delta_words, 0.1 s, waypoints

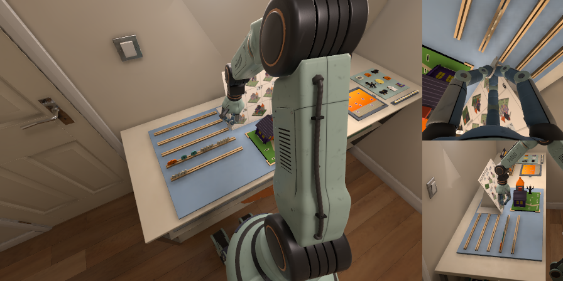R 96 581 520, 2 100 2, -44 -1 90, 1, tips 0 -9 147, 7 5 146, -6 5 146. Base. Camera 709, 0 82 57, 100 0 0

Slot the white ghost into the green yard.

R right 59 up 22 near 40 tipnear 2 tipright 1 close 1t500510495i490493494m510492493 B500500500
